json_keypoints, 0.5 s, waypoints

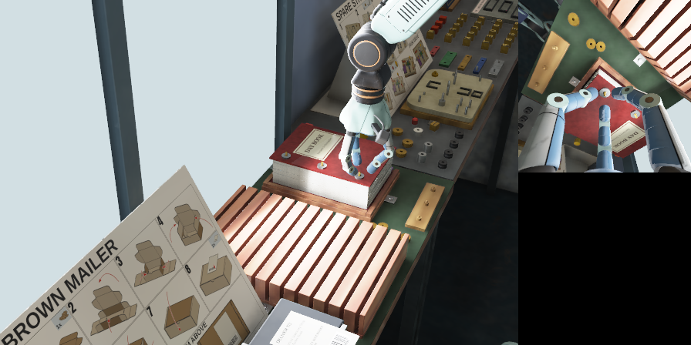R 390 113 110, 0 0 -100, 91 41 0, 25, tips 0 -20 147, 18 10 146, -18 10 146. Base. Camera -257 1131 894, 55 -62 -56, -74 -67 0
{"arm": {"points": [390.0, 112.7, 229.8, 369.7, 104.0, 109.8, 410.4, 122.4, 109.9], "thumb": [0.0, -20.2, 146.6], "index": [17.7, 10.4, 146.3], "middle": [-17.6, 10.0, 146.1]}, "base": [0.0, 0.0, 0.000]}

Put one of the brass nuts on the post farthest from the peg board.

{"arm": {"points": [364.4, 127.2, 238.4, 348.3, 111.2, 118.3, 380.5, 144.3, 118.5], "thumb": [0.0, -21.2, 146.6], "index": [18.2, 10.2, 146.8], "middle": [-18.5, 10.7, 146.8]}}
